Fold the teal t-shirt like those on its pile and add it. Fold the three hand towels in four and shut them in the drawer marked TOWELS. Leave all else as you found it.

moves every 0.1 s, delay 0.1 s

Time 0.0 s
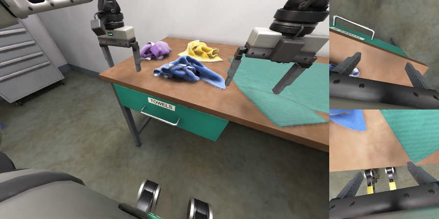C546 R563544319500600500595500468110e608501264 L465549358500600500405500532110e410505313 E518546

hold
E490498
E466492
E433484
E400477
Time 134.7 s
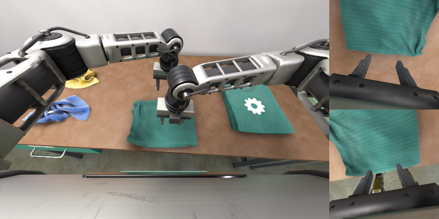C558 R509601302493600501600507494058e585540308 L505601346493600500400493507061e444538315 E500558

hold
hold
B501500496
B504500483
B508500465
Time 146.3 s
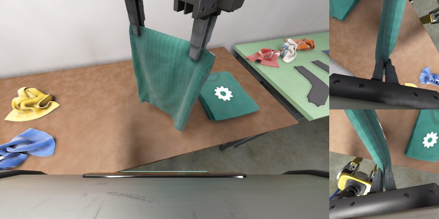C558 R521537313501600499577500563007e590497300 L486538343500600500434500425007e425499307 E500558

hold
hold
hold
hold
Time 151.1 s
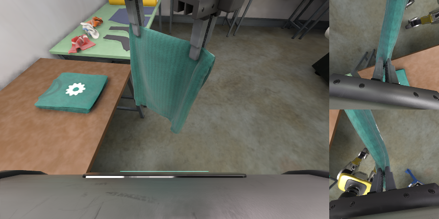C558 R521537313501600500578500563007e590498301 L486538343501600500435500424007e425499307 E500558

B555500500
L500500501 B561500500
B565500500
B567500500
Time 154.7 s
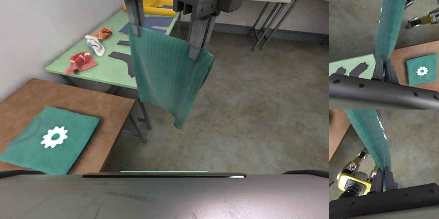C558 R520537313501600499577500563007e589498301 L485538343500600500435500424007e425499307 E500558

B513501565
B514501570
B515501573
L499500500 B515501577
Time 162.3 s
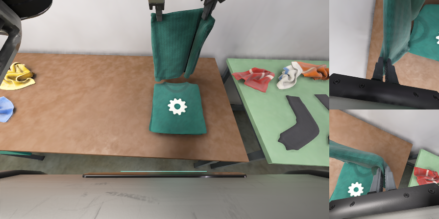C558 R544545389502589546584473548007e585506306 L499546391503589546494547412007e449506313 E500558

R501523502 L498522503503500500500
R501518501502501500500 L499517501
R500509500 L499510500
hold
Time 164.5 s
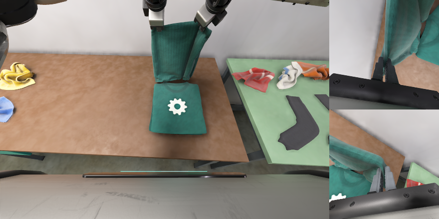C558 R544553390505574567573451548007e594509303 L498554391503578563496563422007e439508313 E500558

R500497499510493492500 L499497499508500499500
R501498499508493491500 L499498499507500500500e495496498
R500499499506492489500 L499499499507500500500
R501500499504491488500 L500500499507500500500
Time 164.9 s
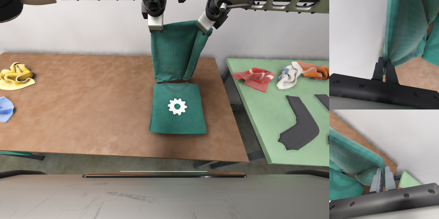C558 R544552389505563577561437547007e597509301 L498553391504570571496571430007e436506312 E500558

R501499500503492488500 L500500499507499500500
R501500499503492488500 L500500499506499500500
R500501499503492487500e497488498 L499500499506500500500
R500501499504492487500 L499501499506500500500
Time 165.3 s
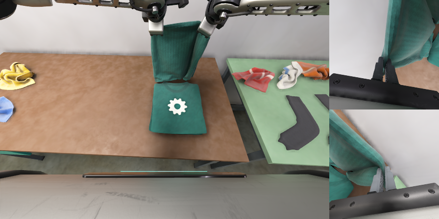C558 R545552389506558581543425551007e598508300 L498553390504563578497578437007e434506312 E500558

R500501500504491487500e497489498 L499502499507500499500
R501502500503491488500 L500502499506500499500
R500501500502492489500 L500502499506500500500
R500502500502494490500e497494500 L500502499505500500500
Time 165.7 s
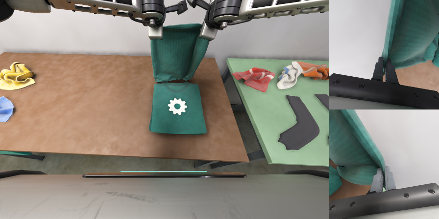C558 R545552389506553585521416551007e597504299 L498553390505555583497583445007e433507311 E500558

R501502500502495492500 L500502500504500500500
R500501500502497494500e496492499 L500501500503500500500
R501500500501498497500 L500501500
hold
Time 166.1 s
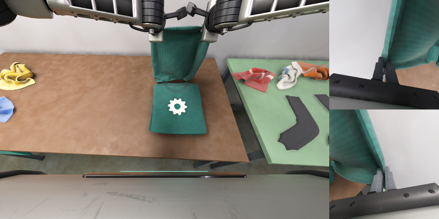C558 R545553389505550586507413550007e595502299 L498554390505550586497586450007e432508312 E500558

hold
hold
hold
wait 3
R505506496500501500500 L506505496
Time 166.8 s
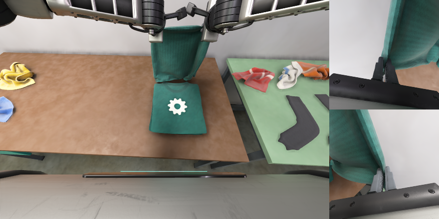C558 R545553389505550587506413550007e595501299 L498554390505550586497587450007e432508312 E500558

R509511491 L511510492
R508515484499501501500 L509514484499500500500
R502515477498501501500 L503514477498500500500e497499499
R497514470497500500500 L497514471497500500500e492498498
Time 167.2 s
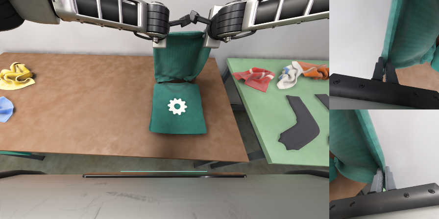C558 R547558384505551586508414550007e598503297 L500559385505551586497586449007e434510312 E500558

R495513467496500500500 L495513467497500500500e490497497
R496514467496500500500 L495513466496500500500
R495516467496500500500 L495514467496500501500
R495517468495500499500 L496516469495500501500
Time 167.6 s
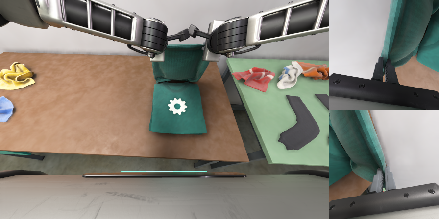C558 R545564370505555583509417555007e601503296 L499564371505555583497583445007e430509311 E500558

R496518470495500499500 L495519470495500500500
R496520471495499500500 L496520471495500500500
R496521471495499500500 L496521471495500500500
R497522471494500499500 L496521471495500501500
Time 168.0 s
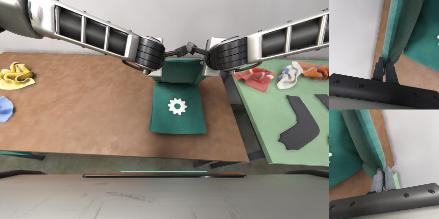C558 R544572357505561579508421561007e603505295 L497572358505561579496579439007e428511311 E500558

R497522472494500499500 L497522472495500501500
R497522473495499500500 L498522472495500500500e503507502
R498523473495499500500 L498522473495499500500
R499524473495500500500 L499523473495500500500
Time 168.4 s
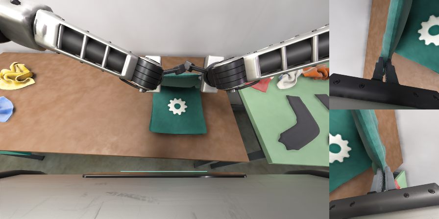C558 R542581345504567574507426567007e602508297 L495581346505567574496575434007e427514312 E500558

R499525474495500500500 L499525474495500500500
R499525475495500500500 L499525475495500500500
R499525475496500500500 L499525475495500501500
R499526474496500500500 L499525475496500501500
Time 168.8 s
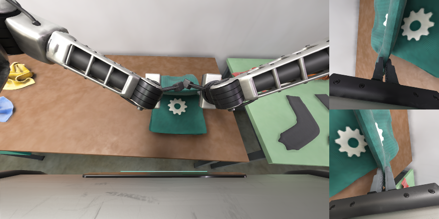C558 R542592334504572569508430571007e601514299 L495592335504572570496570428007e429520313 E500558

R498526475495500500500 L499525475496500500500
R499526476495500500500 L499526476495500500500
R499526477496500500500 L499526477495500500500
R499524479496500500500 L499524479496500500500e509517500
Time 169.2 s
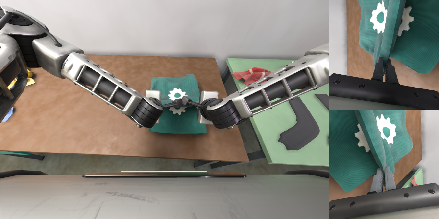C558 R541603324504576565508435576007e599522302 L494603325504576565496565424007e432528314 E500558

R499521482497500500500 L500520482497500500500e510514500
R500516486497500500500 L500516486
R500512490 L499512490498500500500
R500506495 L499506494
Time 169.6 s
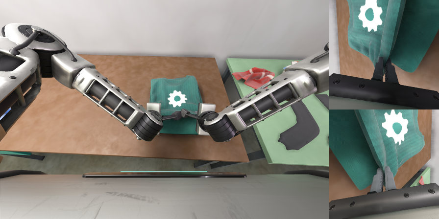C558 R541611317504579562508438578007e596530304 L494611318504578562496562422007e435535314 E500558

R500503498 L500502498
hold
hold
hold
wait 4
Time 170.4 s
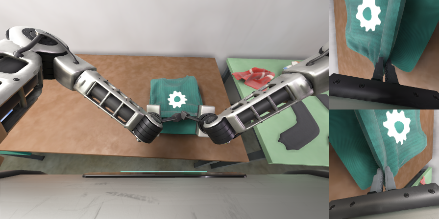C558 R541612316504579562508438578007e596531304 L494612317504579562496562421007e435536314 E500558

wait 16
R500501495499500500500 L501502496499500500500
R501504489498500500500 L502504491498500501500
R502508484496500501500 L503508487497500501500
R502510482496499501500 L503510486496500500500
R503511483495499500500 L503512487495500500500
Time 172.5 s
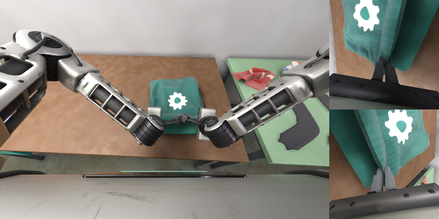C558 R541614312504580559508440580007e596533304 L495614314503580560495560420007e437538314 E500558

R502511486495500500500 L502511488495500500500
R502510489495500500500 L502510492496500500500
R502508492496500500500 L501508495496500500500
R501505496 L501505497
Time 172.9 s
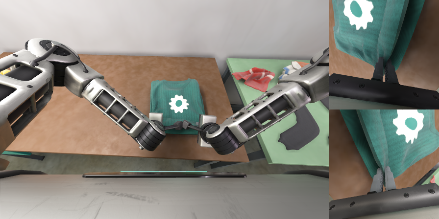C558 R542618306503584554508446584007e596536303 L496618309503584554495555416007e438542313 E500558

hold
hold
hold
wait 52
R501499499497500500533 L499499500497500501533
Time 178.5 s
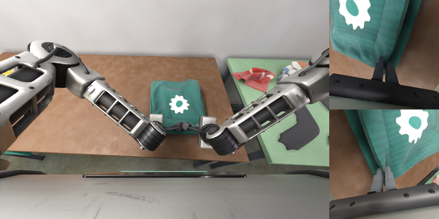C558 R542619305503585553508447584007e596536303 L496620308503585553495553415007e438542313 E500558

R501498498494501500535 L499497499494500501535
R500494496492502501500 L499493497492500500500
R499489495491503502506 L499489494491500500503
R500484493488505503500 L499485491488500501500
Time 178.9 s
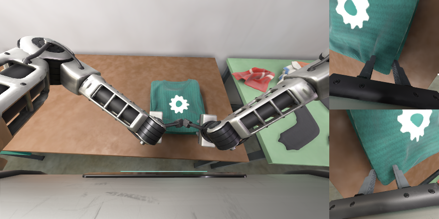C558 R542618304503589545510455589046e598533302 L496618307503589545495545411045e436540313 E500558

R500481492485507503500 L498481490486500501500
R500480494486510504500 L497480493486504502500
R502480497489513504500 L496480497488509502500
R505481500491515503500 L492481501491513503500e485475498
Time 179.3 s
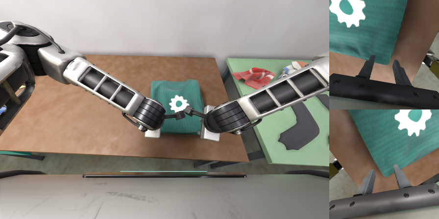C558 R542610301502596527524473593046e603524299 L495610304502596527490527404045e431533314 E500558

R508481503492516503500 L488481502492515503500
R510482505492516503500 L485482504492515503500
R512482505492516503500 L483482505492515503500
R513483506492517503500 L481483506492516503500
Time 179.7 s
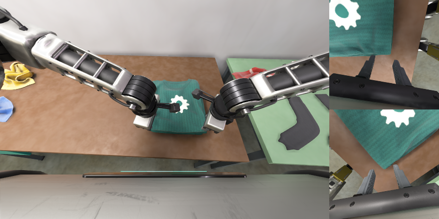C558 R546601303502599515546486588046e609517293 L489601305502599515469515406045e423523312 E500558

R514483506493517503500 L481483506493516503500
R514484506494517502500 L481483506494516502500
R513484506495517502500e510493485 L481484506495517502503
R513484507497518501500e509493486 L480485507497518502500
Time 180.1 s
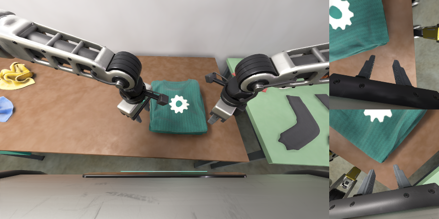C558 R551594305500600504567496574046e616514285 L481594308501600505447505415045e413517307 E500558

R514485508499518500503e508495487 L479485508499518501500
R514485508500518500500 L479485509500518500500
R515485508499518500500 L478485509500519501500
R516486508499518500500 L477485509499519501500
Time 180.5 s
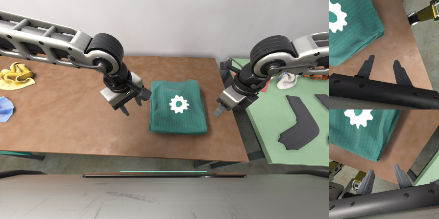C558 R557588308500600502584498554049e620512279 L472588312501600503427503432048e404514301 E500558

R516486509499518500500 L477485510499518501500
R516486509500518500500 L476486510499518501500
R517486509500518500500 L475487510499519501500
R518487509499519500500 L474487511499519500500
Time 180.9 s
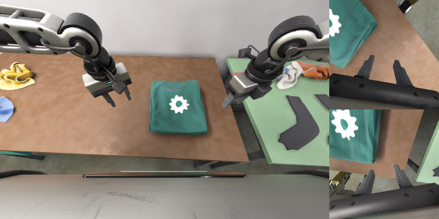C558 R564582312500600501596499529049e623512273 L462582316500600501411501454048e396513294 E500558

R517488510499518500500 L474487512500518500500e485497482
R516489510500516500500 L475489510500517501500
R515490508500514500500 L478491509499515501503
R512493506499512501500 L483493507499511501500
